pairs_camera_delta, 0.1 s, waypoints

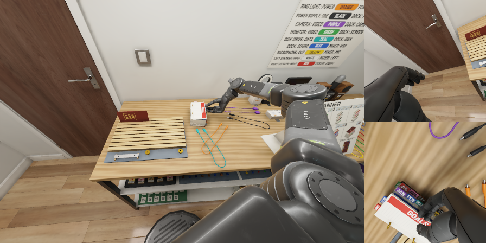R 163 -91 782, -94 21 28, 35 65 68, 11, tips 15 34 125, 24 59 126, 7 61 126, -10 43 55, -22 42 51. L -430 83 56, -2 70 71, 49 62 -61, 96, tips 15 12 123, 21 -106 124, 4 -106 125, -13 -107 122, -28 -104 102. Base. Head -30 44. Camera 581, 1 -70 -71

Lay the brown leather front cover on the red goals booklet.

R: position x=-99 y=-29 z=-58 rotation rx=+15.6 ry=-2.3 rz=-23.7 grip=-1 thumb thumb_x=+0 thumb_y=-1 thumb_z=-1 index index_x=+0 index_y=+0 index_z=+0 middle middle_x=-1 middle_y=-2 middle_z=+0 ring ring_x=+0 ring_y=-3 ring_z=+8 little little_x=+1 little_y=-2 little_z=+6 | L: position x=+0 y=+0 z=+0 rotation rx=+0.1 ry=+0.1 rz=-0.2 | base forward=+0 left=+0 turn_left=+0.0 | head pan=-0.8 tilt=-0.1
